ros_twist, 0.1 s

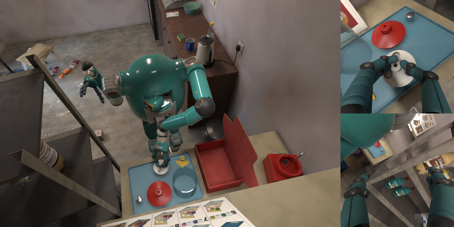R 1 -375 301, 97 5 -23, 22 -47 86, 126, tips 0 -75 146, 12 74 147, -12 74 147. L 421 -86 60, 66 -30 -69, -59 -77 -22, 10, tips 0 14 144, 12 -6 143, -12 -20 147. Base. Camera 849 -73 1132, -58 11 -81, 26 97 -6

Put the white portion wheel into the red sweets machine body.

right_twist: {linear: {x: 0.000, y: 0.000, z: 0.000}, angular: {x: 0.00, y: 0.00, z: 0.00}}
right_gripper: {position: 0.126}
right_thumb: {thumb_x: 0.000, thumb_y: 0.000, thumb_z: 0.000}
right_index: {index_x: 0.000, index_y: 0.000, index_z: 0.000}
right_middle: {middle_x: 0.000, middle_y: 0.000, middle_z: 0.000}
left_twist: {linear: {x: 0.001, y: 0.071, z: 0.184}, angular: {x: -0.04, y: 0.02, z: 0.09}}
left_gripper: {position: 0.000}
left_thumb: {thumb_x: 0.000, thumb_y: 0.000, thumb_z: 0.000}
left_index: {index_x: 0.000, index_y: 0.000, index_z: 0.000}
left_middle: {middle_x: 0.000, middle_y: 0.011, middle_z: -0.006}
cmd_vel: {linear: {x: 0.000, y: 0.000}, angular: {z: 0.00}}
